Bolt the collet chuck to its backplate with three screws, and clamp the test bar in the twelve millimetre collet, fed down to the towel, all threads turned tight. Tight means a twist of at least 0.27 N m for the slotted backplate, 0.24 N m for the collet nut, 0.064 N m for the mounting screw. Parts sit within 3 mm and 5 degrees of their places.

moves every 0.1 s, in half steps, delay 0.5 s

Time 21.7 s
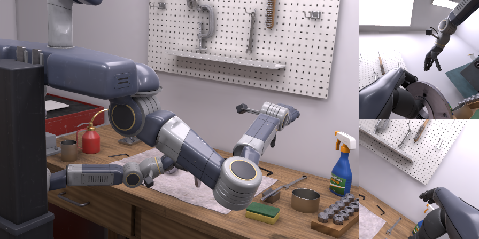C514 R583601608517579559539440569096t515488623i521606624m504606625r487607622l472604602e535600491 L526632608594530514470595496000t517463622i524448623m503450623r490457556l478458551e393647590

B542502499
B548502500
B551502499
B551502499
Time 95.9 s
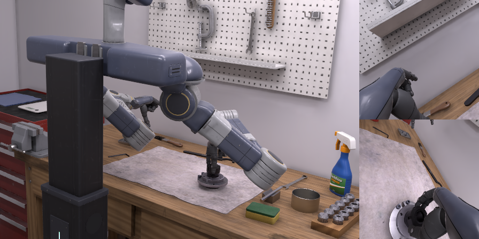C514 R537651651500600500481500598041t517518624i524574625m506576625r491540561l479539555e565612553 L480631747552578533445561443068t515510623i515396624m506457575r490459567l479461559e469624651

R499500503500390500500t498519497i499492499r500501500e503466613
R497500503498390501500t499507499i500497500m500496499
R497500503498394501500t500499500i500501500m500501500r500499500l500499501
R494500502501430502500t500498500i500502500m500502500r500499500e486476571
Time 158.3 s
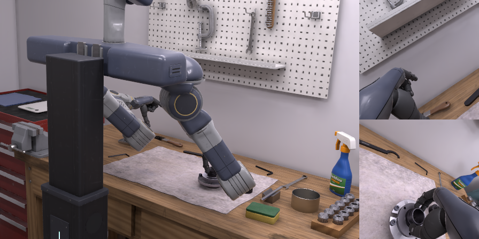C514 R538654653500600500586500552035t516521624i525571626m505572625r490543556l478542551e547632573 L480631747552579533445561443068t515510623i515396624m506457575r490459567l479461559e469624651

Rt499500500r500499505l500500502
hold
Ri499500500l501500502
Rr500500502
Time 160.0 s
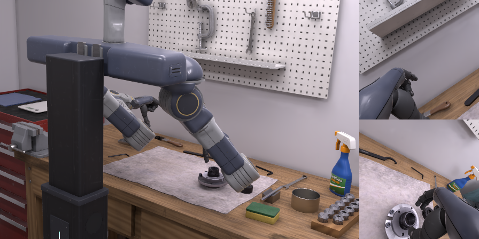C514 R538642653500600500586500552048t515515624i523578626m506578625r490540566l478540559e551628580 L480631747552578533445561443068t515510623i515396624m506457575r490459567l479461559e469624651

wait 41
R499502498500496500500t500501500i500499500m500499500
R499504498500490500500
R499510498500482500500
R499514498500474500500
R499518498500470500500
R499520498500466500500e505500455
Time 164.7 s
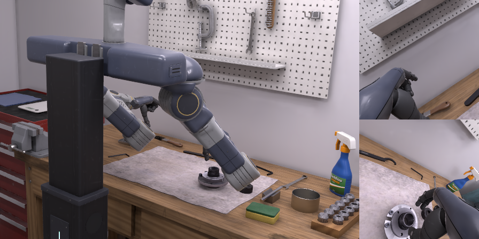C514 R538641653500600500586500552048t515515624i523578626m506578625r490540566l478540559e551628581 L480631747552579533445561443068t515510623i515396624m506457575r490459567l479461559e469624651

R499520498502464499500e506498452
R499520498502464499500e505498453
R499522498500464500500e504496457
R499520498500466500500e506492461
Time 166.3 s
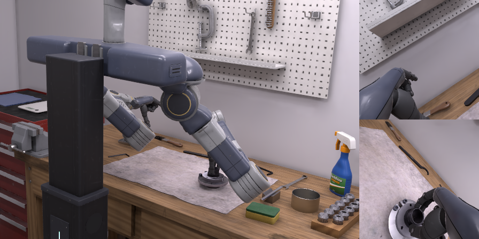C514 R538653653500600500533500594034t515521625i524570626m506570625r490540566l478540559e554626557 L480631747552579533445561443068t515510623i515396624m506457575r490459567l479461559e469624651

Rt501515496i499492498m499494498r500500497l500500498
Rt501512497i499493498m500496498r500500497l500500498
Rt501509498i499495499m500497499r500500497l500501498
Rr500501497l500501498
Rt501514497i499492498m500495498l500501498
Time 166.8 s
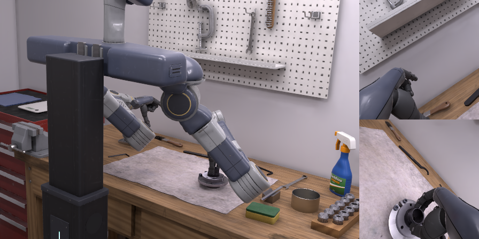C514 R538654653500600500533500594031t515523624i524570625m507569625r490540563l479540556e554626557 L480631747552579533445561443068t515510623i515396624m506457575r490459567l479461559e469624651

Rt502517496i499491498m500493498
Rt502518496r500501499l500501499
Rt502520496i499489498m500491498l500501499
R497498499500514500500r499501499
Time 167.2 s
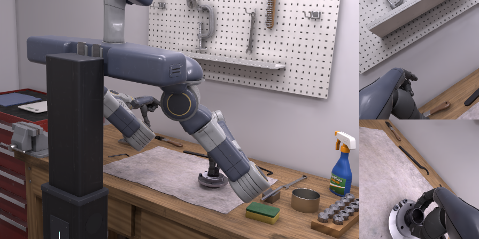C514 R538654653500600500533500594033t515522624i524570625m506570625r490539559l479540554e554626557 L480631747552579533445561443068t515510623i515396624m506457575r490459567l479461559e469624651

R497498499500538500500t502519496m500492498r499501499
R497498499500556500500t502516496i498491498m500493498r500502499
R497500499500562500500t503515497i498492498m500494498e475524551
R497500499499548498500t503513497i499493498
R499498498499522498500t504513497m500495498
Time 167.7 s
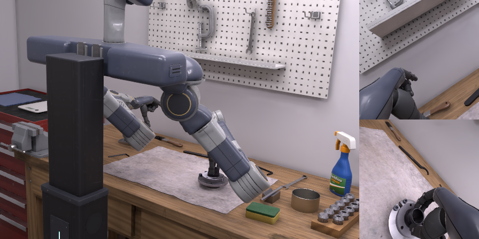C514 R538654653500600500533500594032t515522624i524570625m506569625r490541557l478542551e554626557 L480631747552579533445561443068t515510623i515396624m506457575r490459567l479461559e469624651

Rt504511498i499494499
Rt504511498m500496499
Rt503515497i498492498m500494498
hold
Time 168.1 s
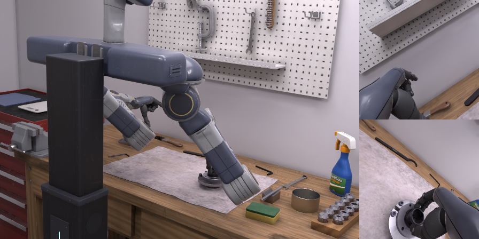C514 R538653653500600500565500576032t514522624i524569626m506569625r490543556l478542551e548632564 L480631747552579533445561443068t515510623i515396624m506457575r490459567l479461559e469624651

R497500499i499492498
Rt502510498i499494499m500497499
Rt502511498
hold
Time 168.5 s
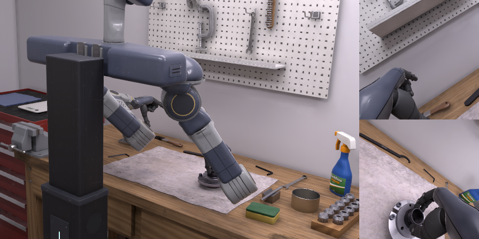C514 R538653653500600500572500569033t515522624i524569626m506569625r490543556l478542551e548632567 L480631747552579533445561443068t515510623i515396624m506457575r490459567l479461559e469624651

R497498499500502500500i499493498m500496499
R497498499500506500500
R499498498500506500500t503512498
R499498498500504500500t503513497m500495498
Rt503516496i499491498m500493498
Rt503519496i499490498m500492498
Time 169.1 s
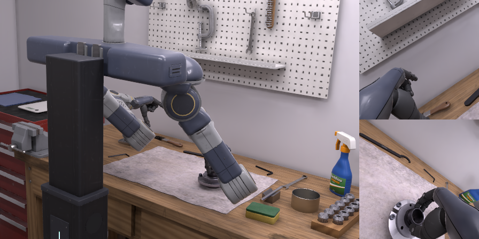C514 R538654653500600500572500570033t515522624i523570626m506569625r490543556l478542551e548632567 L480631747552578533445561443068t515510623i515396624m506457575r490459567l479461559e469624651

hold
Rt503514497i499492498m500494498
Rm500495498
Rt501507499i499496499m500497499
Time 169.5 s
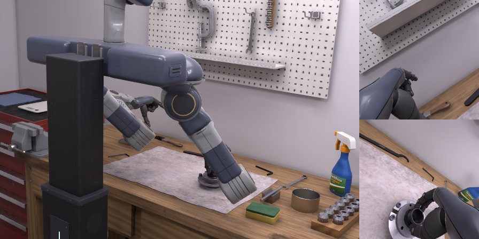C514 R538653653500600500574500567032t515522624i524570625m506569625r490543556l478542551e547633568 L480631747552579533445561443068t515510623i515396624m506457575r490459567l479461559e469624651

Rt500501500i500500501m500500501
Rt500499500i500502500m500501500
Rt500498500i500503500m500503500
R497500499t500497500i500504500m500504500
Rt500493500i500507500m500507500r500499502l500499501
Rt500495500r500497503l500500503
Rt500498500r500498506l500499503
Rr500499504l501498506
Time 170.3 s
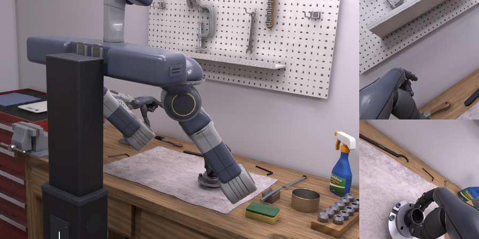C514 R538653653500600500574500567036t515520625i524571626m506571626r490543556l478542551e547633568 L480631747552579533445561443068t515510623i515396624m506457575r490459567l479461559e469624651

hold
Rr500500502l500500503
Rl500500502
Rr500500502
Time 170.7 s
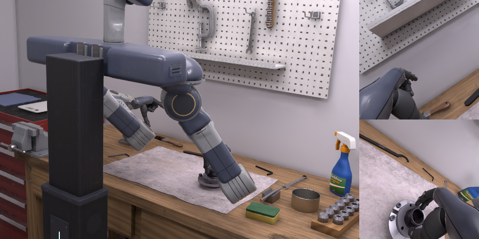C514 R538653653500600500574500567048t515514625i524578626m506578625r490541558l478542553e547633568 L480631747552579533445561443068t515510623i515396624m506457575r490459567l479461559e469624651

Rr500500502
R499494498r500500502
R499484498r500500502
R497468499
R497452499
R499450498
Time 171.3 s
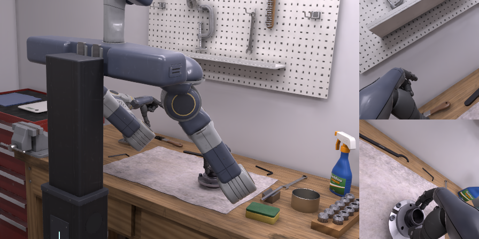C514 R538653653500600500574500567048t515515625i524579626m506578625r490540564l478539559e547633568 L480631747552579533445561443068t515510623i515396624m506457575r490459567l479461559e469624651

R499460498
R499474498
R497488499
hold
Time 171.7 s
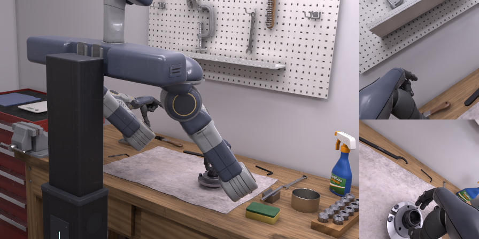C514 R538649653500600500574500567048t515515625i524579626m506578625r490540566l478539559e548632570 L480631747552579533445561443068t515510623i515396624m506457575r490459567l479461559e469624651

hold
hold
hold
hold
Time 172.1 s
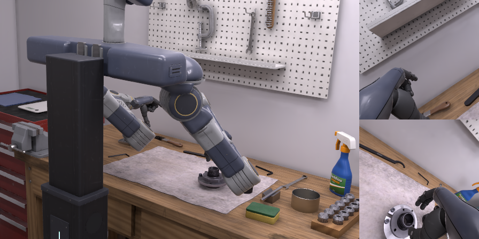C514 R538641653500600500574500567048t515515625i524579626m506578625r490540566l478539559e551629575 L480631747552579533445561443068t515510623i515396624m506457575r490459567l479461559e469624651

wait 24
Lt500501500i502499500m499500508
Li505499500m499492528
Lt500502500i507499500m499465545
Li506499500m501443539
Li503497499m501455520
Li502497499m501473503
Lm500487499
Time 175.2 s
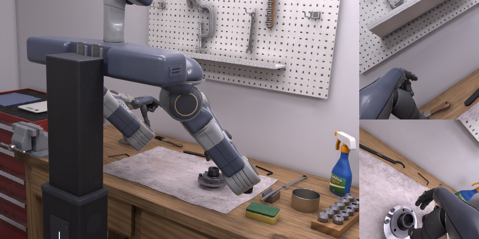C514 R538641653500600500574500567048t515515625i524579626m506578625r490540566l478539559e551629575 L480631747552579533445561443069t515511623i516395624m506457580r490459567l479461559e469624651

hold
L497500499500498500500t500499500i501500500m500501500
L496502502498494501500t500492502i500503501m500506501r500500498l500500499
L495506504494488502500t500498501i500499500m500502500r500500499l501500500
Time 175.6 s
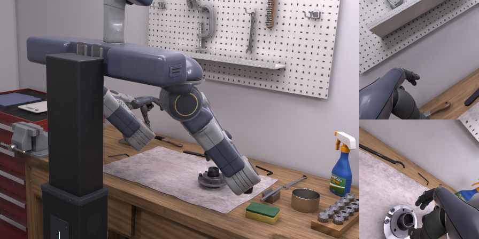C514 R538641653500600500574500567048t515515625i524579626m506578625r490540566l478539559e551629575 L480631747552579533445561443096t515512623i523397625m506401626r490459567l479461559e469624651

L493510509492480501500i500499499
L490512513489474500500r500500501l500500501
L487516516487470501500e521484483
L485518517486466502500
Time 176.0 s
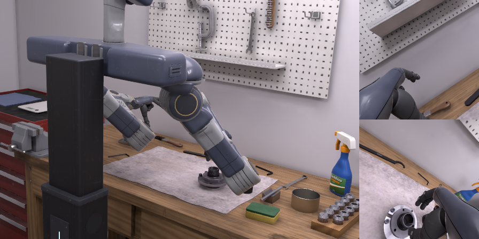C514 R538641653500600500574500567048t515515625i524579626m506578625r490540566l478539559e551629575 L480631747552579534445561442096t515511623i524398625m506396625r490459567l479461559e469624651

L487518516486466502500
L488516518486466502500
L486518519484466502500
L486518519484466504500
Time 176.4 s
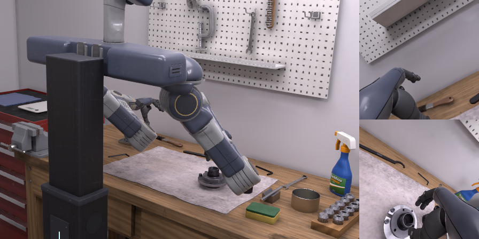C514 R538641653500600500574500567048t515515625i524579626m506578625r490540566l478539559e551629575 L478634750546582536455556430096t515510624i524401626m506397625r490460566l479461559e470624648

L488518518486466503500e534454499
L486518519486466502500e536444505
L486518519486466502500
L484518519486466503500
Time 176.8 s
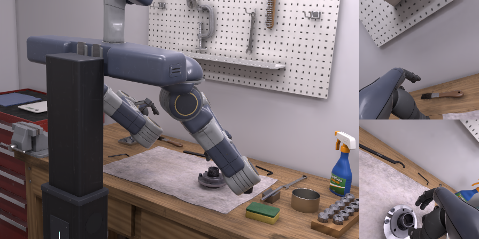C514 R538641653500600500574500567048t515515625i524579626m506578625r490540566l478539559e551629575 L475638755535586536475546415095t515510624i524401627m506397625r490459566l479461560e476619645

L483518518484464504500
L483516518484464502500
L481514516486466502500
L478512515486468503500e503438540
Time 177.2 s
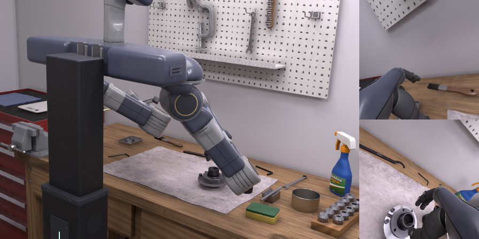C514 R538641653500600500574500567048t515515625i524579626m506578625r490540566l478539559e551629575 L472643759525591534498535406095t515510624i524401627m506397625r490459566l479461560e483609645

L477512513486468503500e496468532
L473512513484466502500e489500526
L471510514484466502500e483526526
L468512513484464504500e479534528
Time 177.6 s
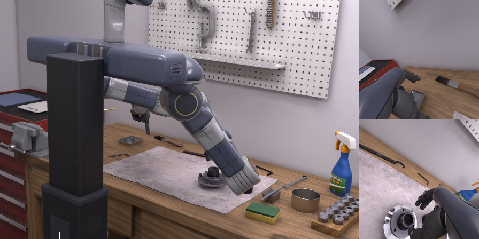C514 R538641653500600500574500567048t515515625i524579626m506578625r490540566l478539559e551629575 L468647763516595528524524406095t515510624i524402627m506397625r490459566l479461560e488593651

L470512512486464502500e476526536
L473512513486466502500e472518544
L473512513486466502500e468512550
L473512513486466502500
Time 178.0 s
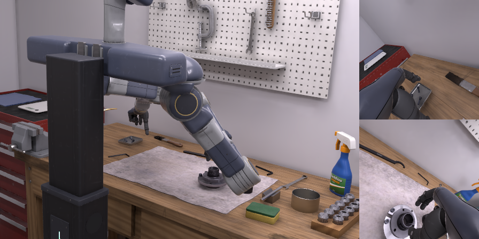C514 R538641653500600500574500567048t515515625i524579626m506578625r490540566l478539559e551629575 L463650767508598520546514412095t515510624i524402627m506397625r490459566l479461560e488585658

L475510512487470501500
L478508509489474500500
L485504506492482501500
L492502501496490500500
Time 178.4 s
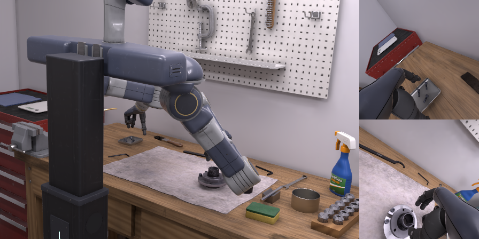C514 R538641653500600500574500567048t515515625i524579626m506578625r490540566l478539559e551629575 L457653769502599510567506426095t515510624i524402627m506397625r490459566l479461560e483590666

L497500499
hold
L499498498500500500500
hold
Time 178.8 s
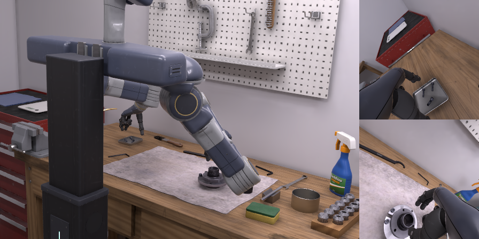C514 R538641653500600500574500567048t515515625i524579626m506578625r490540566l478539559e551629575 L452656772500600501582501443095t515510624i524402627m506397625r490459566l479461560e475591676

hold
hold
hold
L500498496
hold
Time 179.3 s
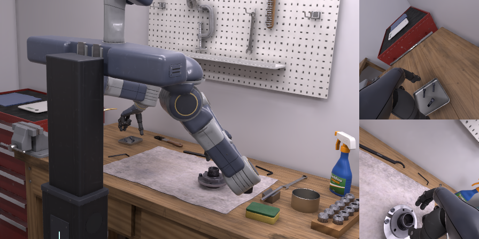C514 R538641653500600500574500567048t515515625i524579626m506578625r490540566l478539559e551629575 L452656772500600500584500445095t515510624i524402627m506397625r490459566l479461560e473591679

hold
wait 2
Le492520501
Le487536499
Le482538499
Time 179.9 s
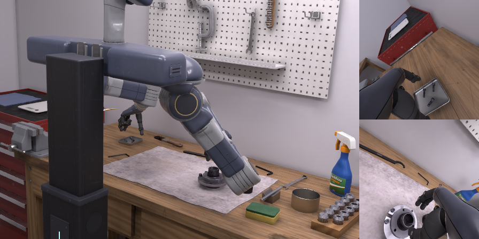C514 R538641653500600500574500567048t515515625i524579626m506578625r490540566l478539559e551629575 L452656772500600500584500445095t515510624i524402627m506397625r490459566l479461560e473591679

Le481536501
Le477536503
Le476534503
Le474530506
Le473528507
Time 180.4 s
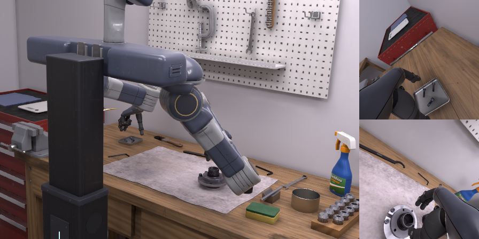C514 R538641653500600500574500567048t515515625i524579626m506578625r490540566l478539559e551629575 L452656772500600500584500445095t515510624i524402627m506397625r490459566l479461560e472595678

Le471526508
Le471524508
Le470522510
Le468518511
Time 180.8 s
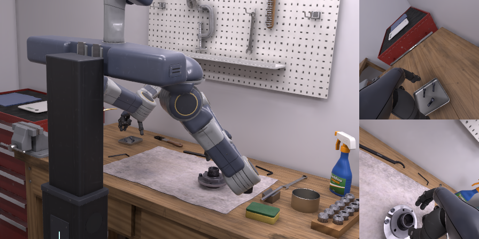C514 R538641653500600500574500567048t515515625i524579626m506578625r490540566l478539559e551629575 L452656772500600500584500445095t515510624i524402627m506397625r490459566l479461560e468603678

Le466516512
Le467514514
Le467512514
Le466508516
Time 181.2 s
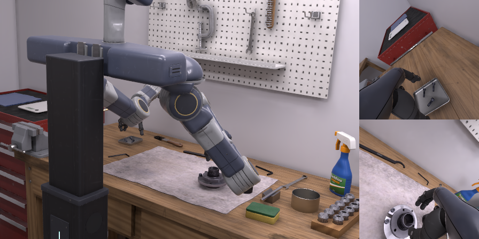C514 R538641653500600500574500567048t515515625i524579626m506578625r490540566l478539559e551629575 L452656772500600500584500445095t515510624i524402627m506397625r490459566l479461560e462610679

Le466506516
Le473502513
hold
hold
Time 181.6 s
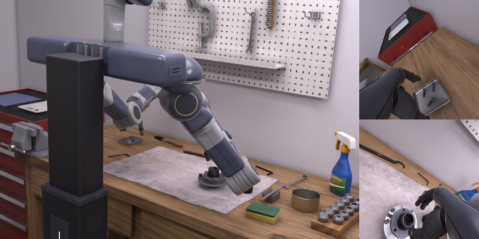C514 R538641653500600500574500567048t515515625i524579626m506578625r490540566l478539559e551629575 L452656772500600500584500445095t515510624i524402627m506397625r490459566l479461560e455614681

hold
L497504499t500496501m500502500
L496510502t500487503i499500500m500506501r500500498l500500498
L491520504t500496501i500497499m500502500r500500499l501500500
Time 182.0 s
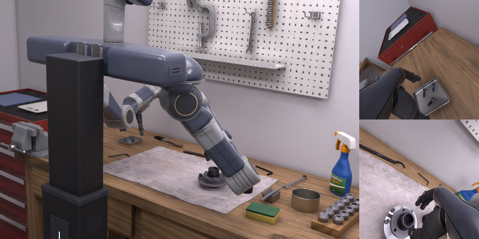C514 R538641653500600500574500567048t515515625i524579626m506578625r490540566l478539559e551629575 L452656772500600500584500445095t515510624i524402627m506397625r490459566l479461560e447616683

L490526506t500489501i500501500m500505500r500500498l500500499
L491528504t500505499i501497499m500499500r500500501l500500501
L494526502t500499500m500502500
L497522499t500507499m500498500
L499518498m500498500
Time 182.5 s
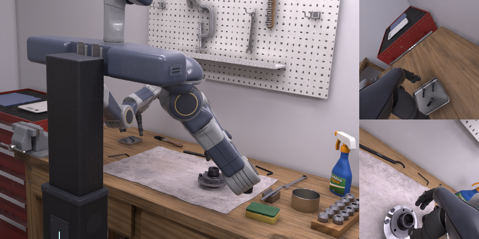C514 R538641653500600500574500567048t515515625i524579626m506578625r490540566l478539559e551629575 L451657772500600499584500445089t515505625i523402627m506399625r490459566l479461559e447616683

L499512498
L499506498
hold
hold
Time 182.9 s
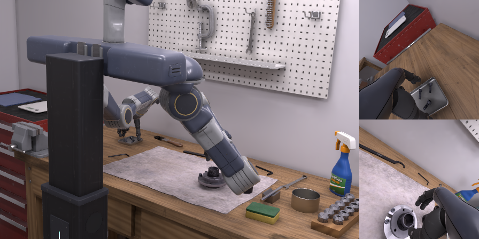C514 R538641653500600500574500567048t515515625i524579626m506578625r490540566l478539559e551629575 L450664774500600499584500445085t515503626i523404627m506401626r490460566l478461559e446616684

hold
L498498496t500494500i500501499m500508500
Lt500490500i500505499m500511500
Lt500491499m500511500
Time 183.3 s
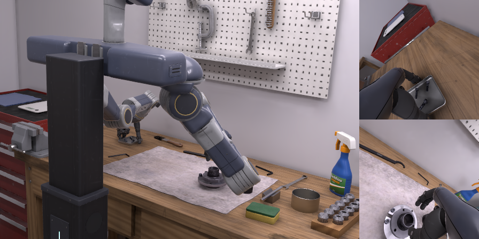C514 R538641653500600500574500567048t515515625i524579626m506578625r490540566l478539559e551629575 L450667774500600500584500445089t515506625i524403627m506400626r490460566l478461560e446616684

Lt500493499i500502498m500505500
Lt500503500i500505499m501500500
Lt500497501i500497500m500502500
Lt500491500i500498500m500505499r500500497l500499498
Lt501485500i500500501m500507499l501500497
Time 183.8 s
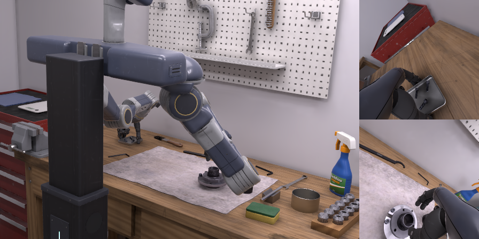C514 R538641653500600500574500567048t515515625i524579626m506578625r490540566l478539559e551629575 L450667774500600500584500445075t515498625i523408627m506409626r490460566l478461560e445617684

Lt500488500r500500497l501499497
Lt500489500i500504500m500511499r500500497l501499498
Ll501500498
Lr500500497l500500498
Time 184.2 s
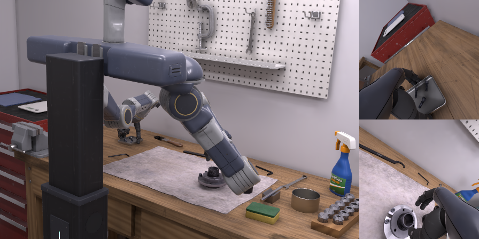C514 R538641653500600500574500567048t515515625i524579626m506578625r490540566l478539559e551629575 L450667774500600500584500445074t515498625i523408626m506410626r490460566l478461560e445617684

Lt499488500m500510499l500500498
Lr499500497l500500498
L499494498
L499490498r500499498l500499498
